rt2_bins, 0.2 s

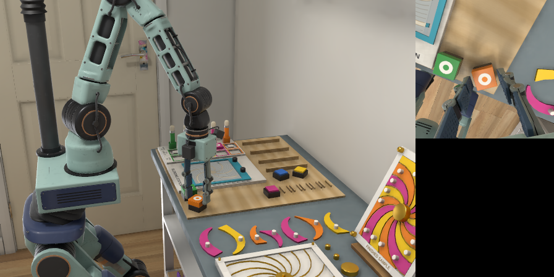R 318 -110 57, 0 0 -100, 64 -77 0, 50. Base. Camera -2 -1375 747, 25 90 -37, 96 -27 0

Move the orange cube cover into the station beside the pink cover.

0 128 128 128 128 128 128 187 128 128 128
